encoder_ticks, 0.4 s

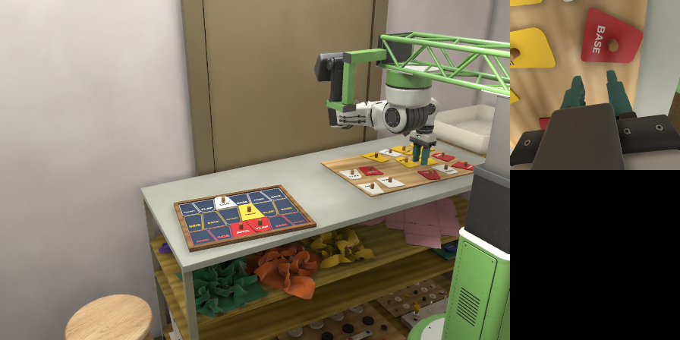R joints -5 76 90 127 -78 -99 -33, 498 -269 71, 0 0 -100, -100 -3 0, 33. Torso joints 365. Base. Camera -736 1030 762, 84 -38 -39, -42 -91 -3
1991,2908,3073,3495,1155,924,1671,33,365,0,0,2048

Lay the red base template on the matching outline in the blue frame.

2085,2887,3076,3458,1181,925,1617,33,365,0,0,2048
